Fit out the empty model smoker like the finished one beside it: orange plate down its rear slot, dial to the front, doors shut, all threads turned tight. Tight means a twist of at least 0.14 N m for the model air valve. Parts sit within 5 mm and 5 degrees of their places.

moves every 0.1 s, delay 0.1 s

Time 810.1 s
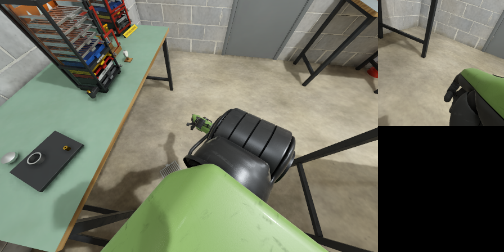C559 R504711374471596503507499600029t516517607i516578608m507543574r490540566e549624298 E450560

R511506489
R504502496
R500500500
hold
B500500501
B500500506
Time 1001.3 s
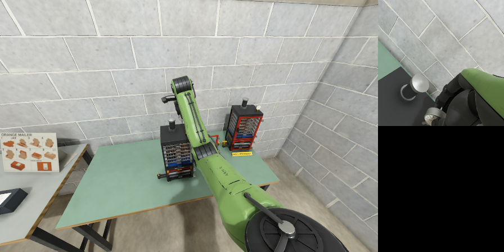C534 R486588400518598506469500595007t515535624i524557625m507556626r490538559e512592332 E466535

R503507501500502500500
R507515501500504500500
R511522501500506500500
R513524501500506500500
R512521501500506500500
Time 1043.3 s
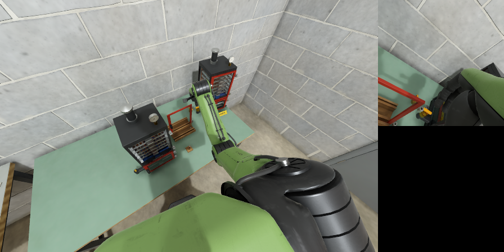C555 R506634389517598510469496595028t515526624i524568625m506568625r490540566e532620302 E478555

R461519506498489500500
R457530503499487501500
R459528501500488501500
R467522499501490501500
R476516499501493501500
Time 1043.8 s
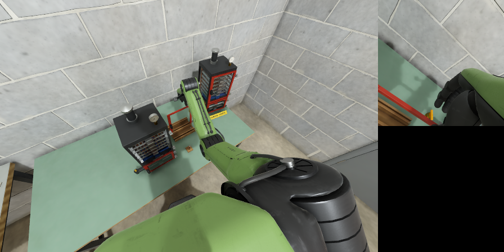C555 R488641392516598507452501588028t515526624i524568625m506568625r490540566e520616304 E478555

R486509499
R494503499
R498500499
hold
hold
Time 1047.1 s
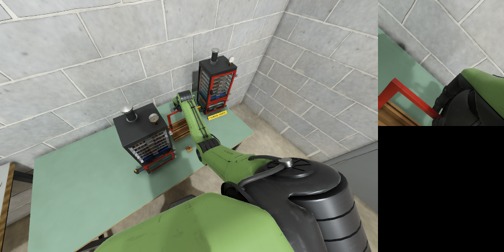C555 R482656392514599510447499585003t515536624i524554625m506554625r490540562e517618301 E478555

Rr500500497
hold
Rr500497499
hold
hold
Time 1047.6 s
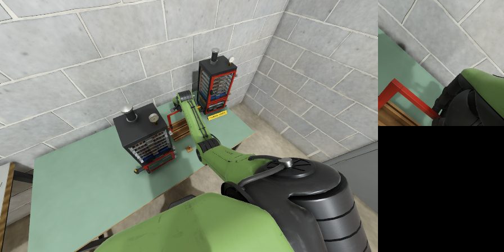C555 R482656392514599510447499585003t515535624i524553626m506554625r490539558e517618301 E478555

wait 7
R500497500
R499493500
R499487500
R500482500
R500477500
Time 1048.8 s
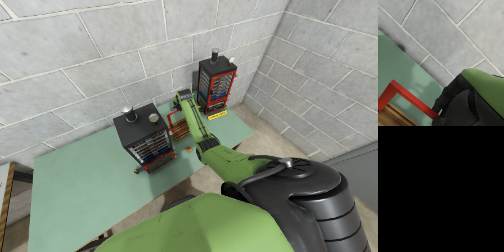C555 R482653392514599510447499585003t515535624i524553626m506554625r490537558e517618301 E478555

R500475500
R500476499
R500480499
R500486499
R500490499
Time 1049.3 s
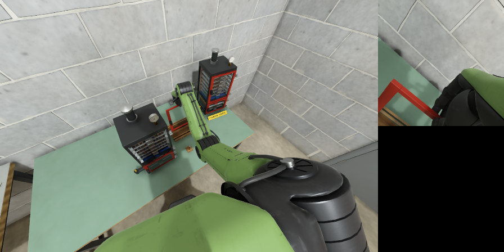C555 R482643392514599510447499585003t515535624i524553626m506553625r490537558e517616303 E478555

hold
hold
hold
R504499500500502500500
R508498501499503500500
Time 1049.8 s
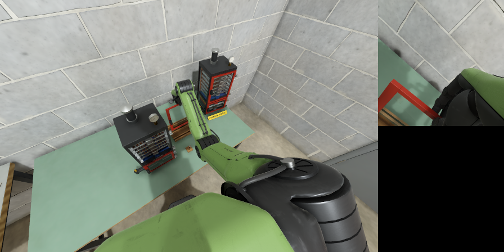C555 R482641391514599510447499585003t515535624i524553626m506553625r490537558e516616303 E478555

R516497503498506500500
R523496504498508500500
R533495505497512500500
R540493505497514499500
R547490505497516499500
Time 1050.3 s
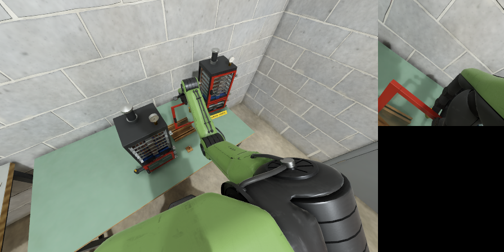C555 R493640393515599504460502592003t515535624i524553626m506553625r490537558e522616305 E478555

R549489504497518499500
R550488503497519499500
R550486503498519499500
R549485502498519499500
R548484500499519499500
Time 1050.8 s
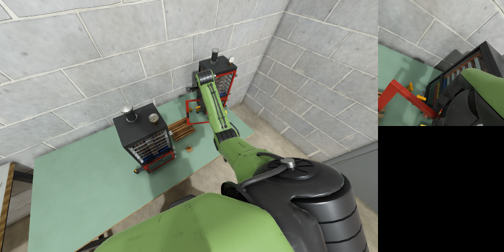C555 R518634395516599495491507599003t515535624i524553626m506553625r490537558e535613309 E478555

R547482499500520499500
R546482498500520499500
R545481497500519499500
R543480496501519499500
R542479494502519499500
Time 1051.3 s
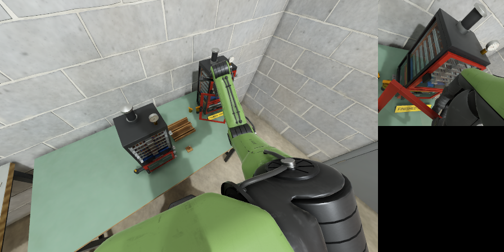C555 R541626394514599489525507597003t515535624i524553626m506553625r490537558e549609312 E478555

R542478493502519499500
R541478492503519499500
R539477492503518499500
R535479491503517499500
R531480492503515499500
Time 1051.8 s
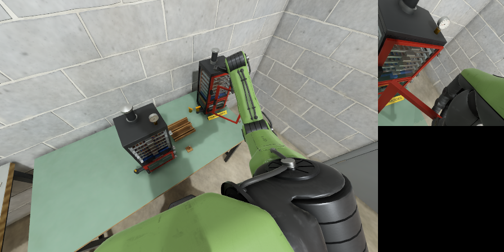C555 R561615391511599490555502583003t515535624i524553626m506553625r490537558e561603313 E478555

R524484493503512499500
R518487494502509499500
R512491495502507499500
R507494497
R503497498
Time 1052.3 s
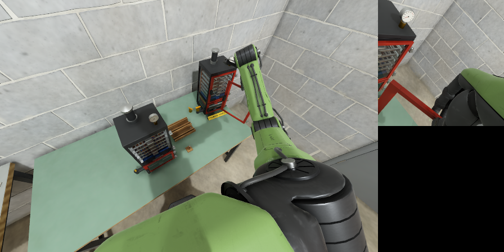C555 R571609388511599493570497572003t515535624i524553626m506553625r490537558e569599313 E478555

R501498499500501500500
hold
hold
hold
hold
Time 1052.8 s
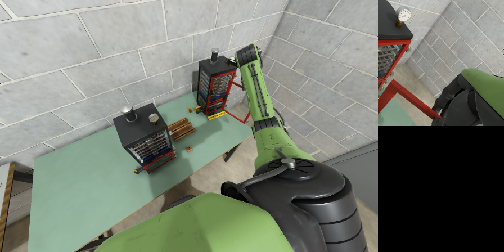C555 R572608388511599493570497571003t515535624i524553626m506553625r490537558e569599313 E478555

hold
hold
R499498499
hold
hold
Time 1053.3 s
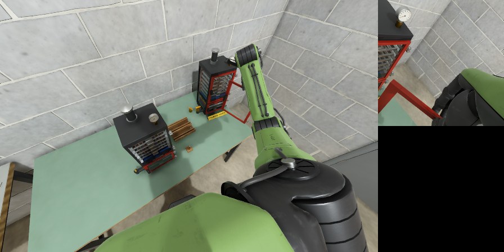C555 R572608388511599493570497571003t515535624i524553626m506553625r490537558e569599313 E478555

R500499499
B500500503
B500500512
B500500527
R498499500 B500500542
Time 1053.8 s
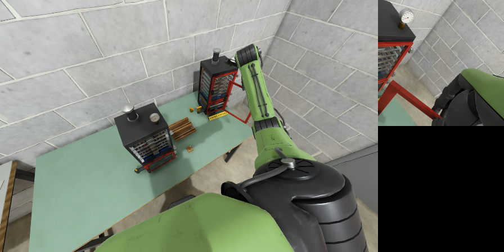C555 R572608388511599493570497571003t515535624i524553626m506553625r490537558e570599313 E478555

R497499501 B500500555
R497499501500499500500 B500500565
B500500572
R498499499 B500500577
B500500579
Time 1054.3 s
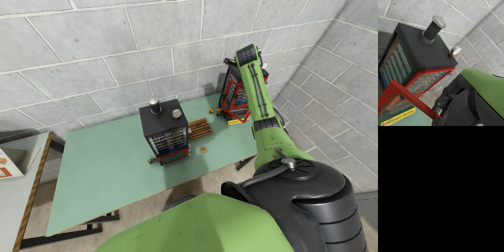C555 R571608388511599493570497572003t515535624i524553626m506553625r490537558e572599311 E478555

B500500579
B500500575
B500500568
R500498499 B500500559
R501498499 B500500548
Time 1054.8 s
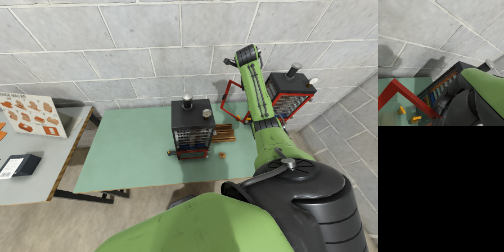C555 R571608388511599493570497572003t515535624i524553626m506553625r490537558e571599311 E478555

B500500535
B500500521
R501499499
hold
R501499499
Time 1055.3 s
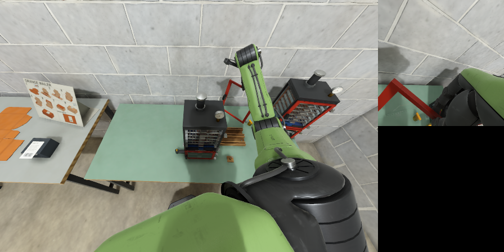C555 R572608388511599493570497572003t515535624i524553626m506553625r490537558e570599313 E478555

hold
hold
hold
R499499500500500500500 B499500500
R500499499 B493500501
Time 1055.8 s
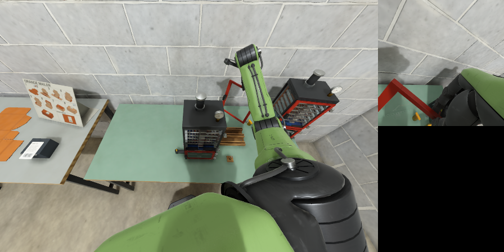C555 R572608388511599493570497571003t515535624i524553626m506553625r490537558e570599313 E478555

B483500502
B472500503
B462500504
B454500505
B446500505
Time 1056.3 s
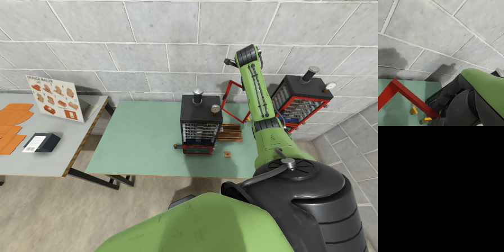C555 R572608387512599493570497571003t515535624i524553626m506553625r490537558e569599315 E478555

B439500506
B433500507
B430499507
B428499507
B427499506
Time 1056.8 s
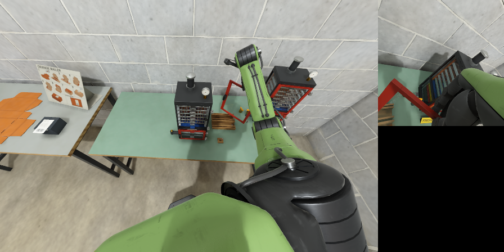C555 R572608388512599493570497571003t515535624i524553626m506553625r490537558e568599316 E478555

B427500505
B430500506
B434500507
B439499507
B445500505
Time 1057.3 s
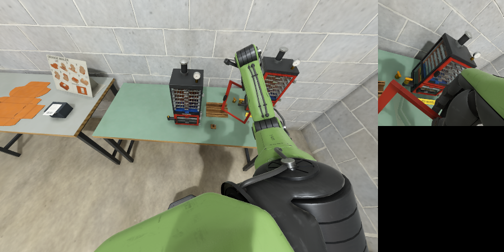C555 R572608388511599493570497571003t515535624i524553626m506553625r490537558e568599316 E478555

B452500504
B461500503
B471500504
B482500502
B492500501
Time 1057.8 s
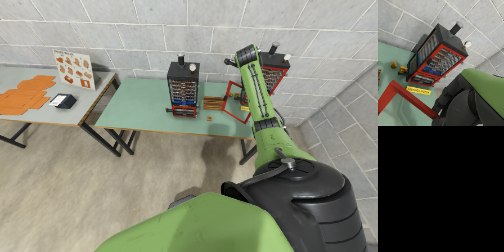C555 R572608388511599493570497571003t515535624i524553626m506553625r490537558e569599315 E478555

hold
hold
hold
hold
hold
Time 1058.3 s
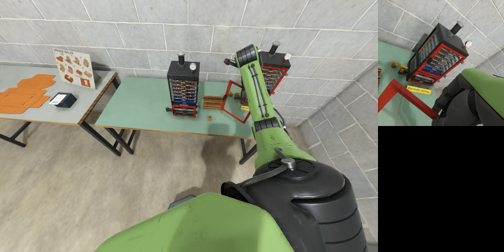C555 R572608387512599493570497571003t515535624i524553626m506553625r490537558e570599312 E478555

hold
hold
R497500501500499500500
R493501502499497501500
R487503504499494501500
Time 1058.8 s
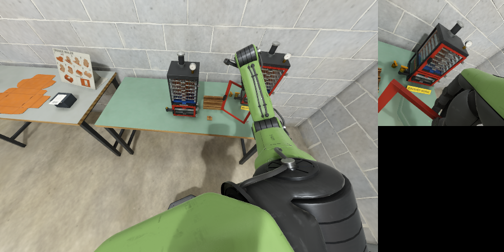C555 R571609388511599493569497572003t515535624i524553626m506553625r490537558e569599313 E478555

R481505506498492501500
R473508508498488502500
R467509510497486502500
R461509511497483502500
R457508512498482502500
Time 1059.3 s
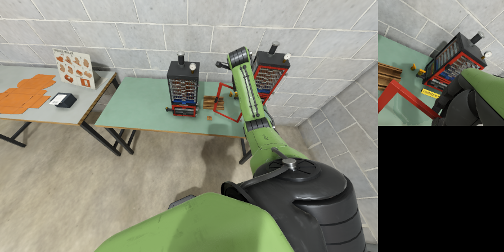C555 R559613392510599490554502584003t515535624i524553626m506553625r490537558e562601314 E478555

R454508512498481502500
R453506511499481502500
R452505510499481502500
R451504509500481502500
R450501508501481501500
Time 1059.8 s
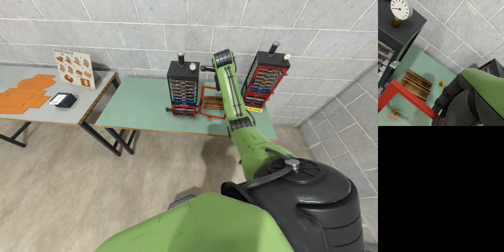C555 R536617397511599491523506597003t515535624i524553626m506553625r490537558e548604317 E478555

R449500506501481501500
R449498505502481501500
R448498505502481501500
R448496503503481500500
R448494502503481500500
